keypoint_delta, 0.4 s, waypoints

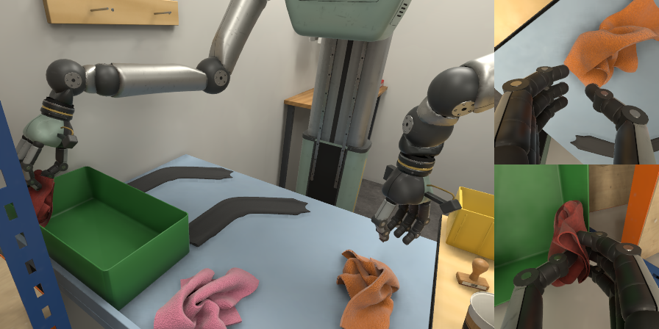R -443 345 576, -30 90 -33, -48 -44 -76, 5, tips 0 -8 142, 23 7 144, 0 15 147, -23 8 145. L 323 387 501, 0 100 -1, -93 0 -37, 20, tips 0 20 145, 23 -18 147, 0 -18 146, -23 -18 147. Base. Camera 506, 2 44 90, 100 -5 0

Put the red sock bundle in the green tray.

R486560494507501497511507505t500512494i500497498m500487495r500495498 L500500500495500498504500501t500501500i500500501m500500500r500500500 B500500500
